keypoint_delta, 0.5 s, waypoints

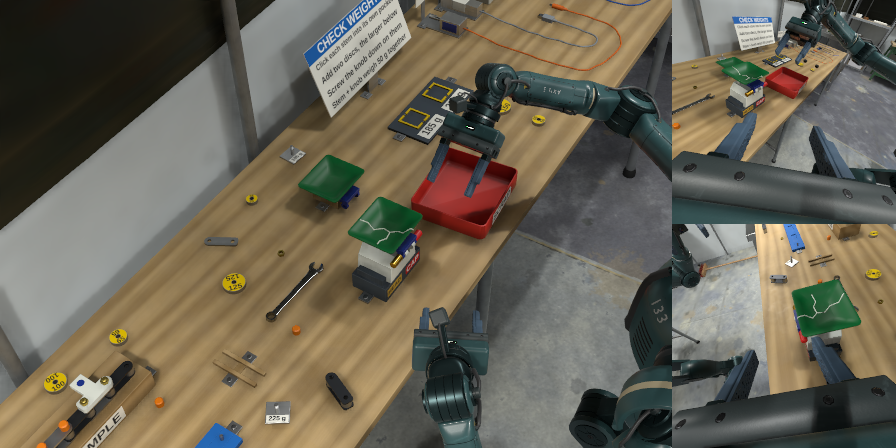R 147 1188 1191, -43 64 -63, -82 1 57, 68. L 116 1156 854, 10 37 92, 99 1 -12, 68. Base. Camera 1395, -4 73 68, 100 6 0

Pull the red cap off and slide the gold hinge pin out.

R487525497482499513519499487 L429526610521537458568535486 B500500500
